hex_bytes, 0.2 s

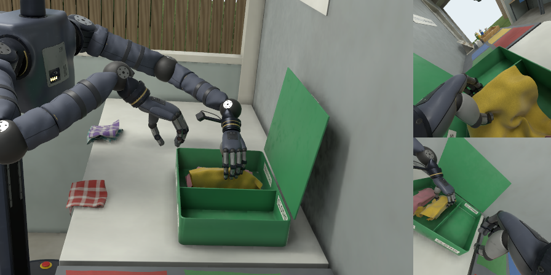R -57 541 1233, 17 99 2, 98 -17 9, 26, tips 15 26 124, 21 67 125, 4 67 125, -12 67 122, -28 69 109. L 122 732 1438, 2 97 -25, -7 26 96, 49, tips 16 -10 124, 21 -74 125, 3 -73 125, -13 -71 122, -27 -69 109. Base. Camera 832, 3 39 92, 100 -8 0

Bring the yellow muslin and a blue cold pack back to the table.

7D079E840828824751BD08008008008008008008008008008008008008008008007FE7D876C8007FA7E5A51800800800800800800800800800800800800800800800800800800
